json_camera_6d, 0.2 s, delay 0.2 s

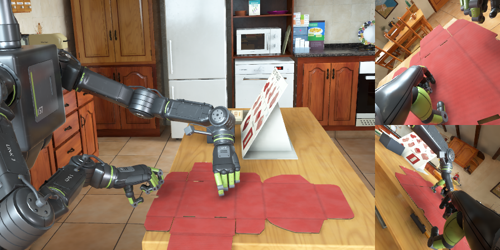R -98 196 1162, 48 76 44, 77 -60 21, 28, tips 16 17 107, 16 77 108, 6 43 74, -10 40 66, -22 39 60. L 97 197 1224, 6 97 26, 4 -26 97, 28, tips 17 -17 106, 16 -77 107, 6 -44 75, -10 -40 66, -21 -39 60. Base. Camera 518, -4 -96 -27
{"right": {"position": [-0.098, 0.196, 1.162], "rotation": [-0.425, -0.233, 0.875, 0.768, -0.605, 0.212], "gripper": 0.028, "thumb": [0.016, 0.017, 0.107], "index": [0.016, 0.077, 0.108], "middle": [0.006, 0.043, 0.074], "ring": [-0.010, 0.040, 0.066], "little": [-0.022, 0.039, 0.060]}, "left": {"position": [0.097, 0.197, 1.224], "rotation": [-0.998, 0.044, 0.054, 0.041, -0.258, 0.965], "gripper": 0.028, "thumb": [0.017, -0.017, 0.106], "index": [0.016, -0.077, 0.107], "middle": [0.006, -0.044, 0.075], "ring": [-0.010, -0.040, 0.066], "little": [-0.021, -0.039, 0.060]}, "base": [0.000, 0.000, 0.000]}

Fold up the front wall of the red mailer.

{"right": {"position": [-0.096, 0.200, 1.162], "rotation": [-0.425, -0.235, 0.874, 0.769, -0.604, 0.211], "gripper": 0.028, "thumb": [0.016, 0.017, 0.106], "index": [0.016, 0.078, 0.108], "middle": [0.006, 0.043, 0.074], "ring": [-0.010, 0.040, 0.066], "little": [-0.021, 0.039, 0.060]}, "left": {"position": [0.095, 0.213, 1.230], "rotation": [-0.998, 0.034, 0.054, 0.043, -0.259, 0.965], "gripper": 0.029, "thumb": [0.015, -0.016, 0.107], "index": [0.016, -0.077, 0.108], "middle": [0.006, -0.044, 0.074], "ring": [-0.010, -0.040, 0.066], "little": [-0.021, -0.039, 0.060]}, "base": [0.000, 0.000, 0.000]}
